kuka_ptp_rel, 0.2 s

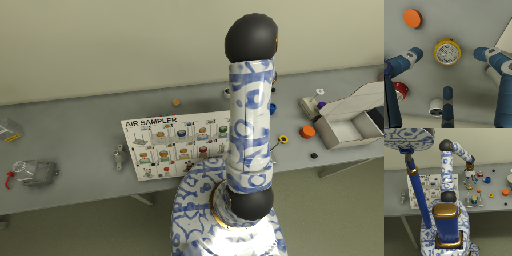R joints -6 38 -36 116 36 38 -131, 436 -162 88, -1 0 -100, 23 97 0, 84, tips 0 -50 147, 44 25 147, -43 25 147. Torso joints 573. Base. Head -6 60. Camera 7 144 780, 50 -5 -87, -10 -99 0

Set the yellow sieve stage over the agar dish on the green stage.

PTP_REL {A1 1.36, A2 2.33, A3 2.22, A4 -0.82, A5 0.88, A6 -1.75, A7 -0.15}
GRIP(84.6)
